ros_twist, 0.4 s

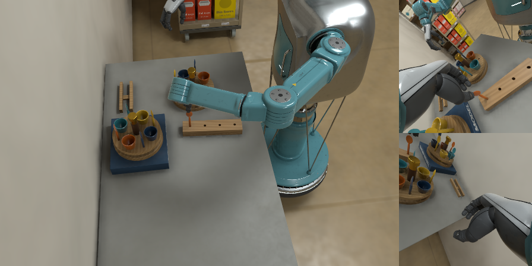R 541 -177 169, 0 0 -100, 87 49 0, 44, tips 15 17 125, 21 76 126, 5 76 125. L 531 237 144, 0 0 -100, 8 100 0, 14, tips 15 -32 124, 21 -62 126, 4 -61 125. Base. Camera 576 1094 1170, -5 -58 -81, -99 12 -2

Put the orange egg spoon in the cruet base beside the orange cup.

right_twist: {linear: {x: 0.000, y: 0.000, z: 0.000}, angular: {x: 0.00, y: 0.00, z: 0.00}}
right_gripper: {position: 0.045}
right_thumb: {thumb_x: 0.000, thumb_y: 0.000, thumb_z: 0.000}
right_index: {index_x: 0.000, index_y: 0.000, index_z: 0.000}
right_middle: {middle_x: 0.000, middle_y: 0.000, middle_z: 0.000}
left_twist: {linear: {x: 0.000, y: -0.001, z: -0.015}, angular: {x: 0.00, y: 0.00, z: -0.02}}
left_gripper: {position: 0.018}
left_thumb: {thumb_x: 0.000, thumb_y: 0.008, thumb_z: 0.000}
left_index: {index_x: 0.000, index_y: -0.006, index_z: 0.000}
left_middle: {middle_x: 0.000, middle_y: -0.010, middle_z: 0.000}
cmd_vel: {linear: {x: 0.000, y: 0.000}, angular: {z: 0.000}}
